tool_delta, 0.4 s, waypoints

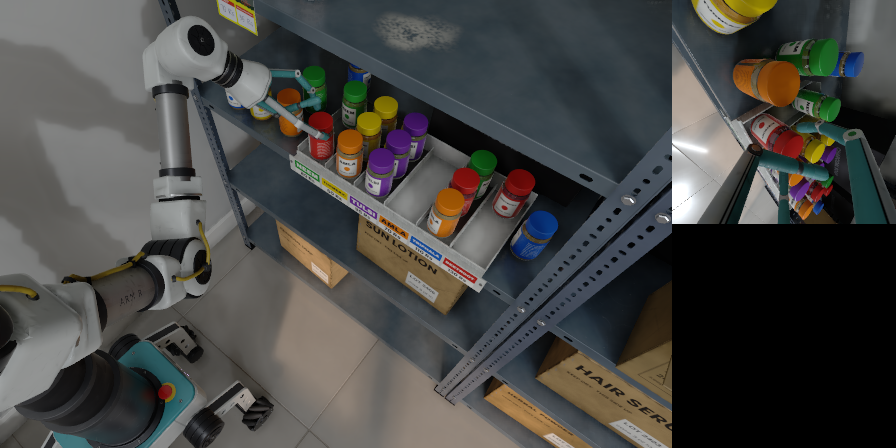R -51 686 674, 64 75 18, 76 -64 -5, 83, tips 0 54 154, 25 14 199, -52 30 199. Base. Camera 1573, 0 85 52, 100 0 0

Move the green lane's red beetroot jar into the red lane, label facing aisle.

R500499503500500500493t500500500i494497500m511494500 B500500500
